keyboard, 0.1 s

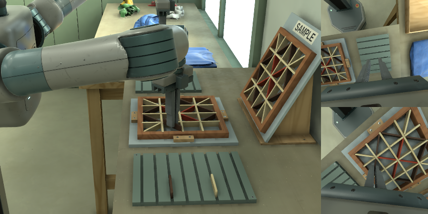R 38 567 1082, 0 100 0, 68 0 73, 5. L 9 446 1500, 0 100 0, -4 0 100, 30. Camera 602, 0 43 90, 100 0 0

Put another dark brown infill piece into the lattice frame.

R> f4 x5
